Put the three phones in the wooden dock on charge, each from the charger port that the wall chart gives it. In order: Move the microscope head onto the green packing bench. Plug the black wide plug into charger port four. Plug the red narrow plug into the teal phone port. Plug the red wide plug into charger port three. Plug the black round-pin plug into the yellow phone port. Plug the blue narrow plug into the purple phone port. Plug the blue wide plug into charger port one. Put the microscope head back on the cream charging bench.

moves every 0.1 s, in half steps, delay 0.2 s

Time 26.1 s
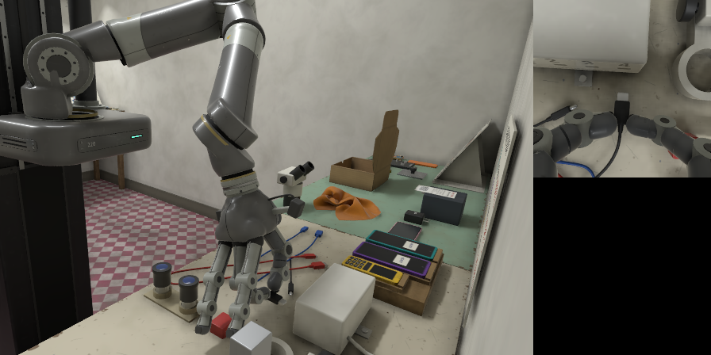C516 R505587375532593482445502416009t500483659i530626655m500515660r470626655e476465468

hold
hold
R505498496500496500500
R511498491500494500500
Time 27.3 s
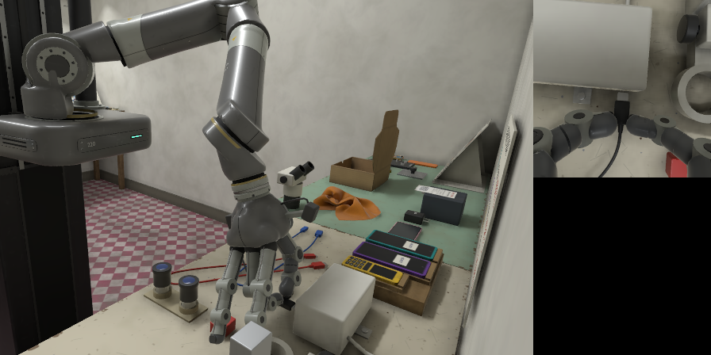C516 R509587372533593482447502415009t500483659i530626655m500515660r470626655e477466465

R508498496
R510498493
R513498492
R514498490
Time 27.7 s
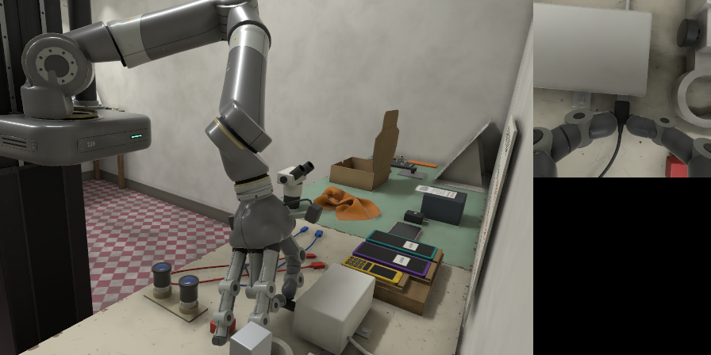C516 R510587371533593482447502415009t500483659i530626655m500515660r470626655e478467464

R517500490
R518500488
hold
hold
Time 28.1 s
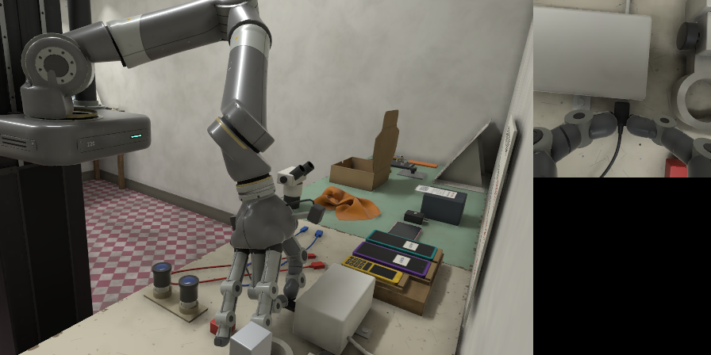C516 R511587370532593482448502415009t500483659i530626655m500515660r470626655e478467463

hold
hold
hold
Rt500513491m500480488
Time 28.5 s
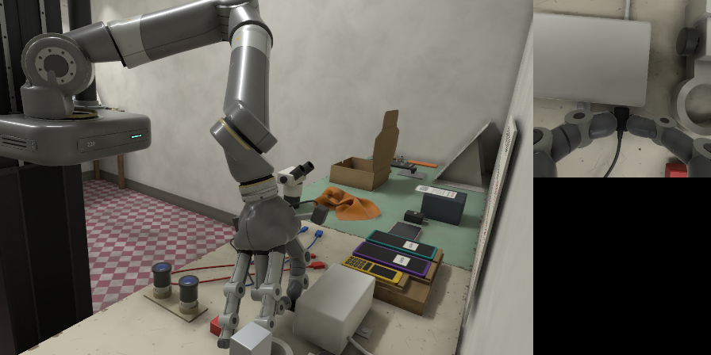C516 R512587370533593482447502415009t500483659i530626655m500515660r470626655e478467463

R501500498t500505498m500493497
R500500500t500499500m500501500
R497500500t500498500m500502500
R491500506492500501500t500496500m500504500
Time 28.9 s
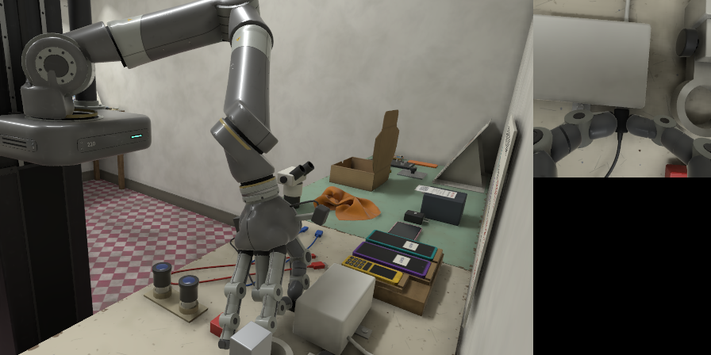C516 R512587369533593482447502415009t500482659i530626655m500514660r470626655e478467463

R484500513483500503500m500503500
R482506514486500502500
R485512511t500500499i500499501r500499501
R489518505
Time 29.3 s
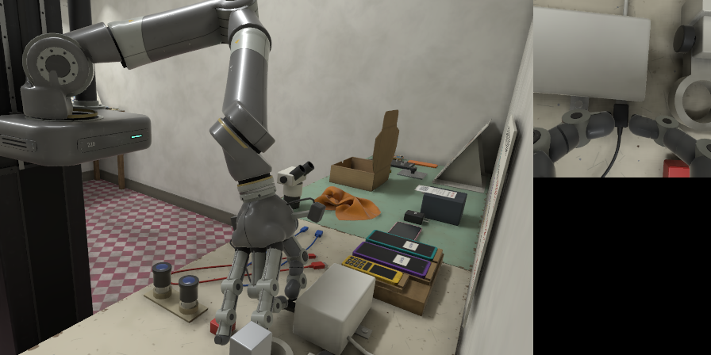C516 R511586371532592476447496415014t500480659i530626655m500517660r470626655e477469469

R492518504t500501499
R495510504t500501499i500499501
Rr500500501
R500500500
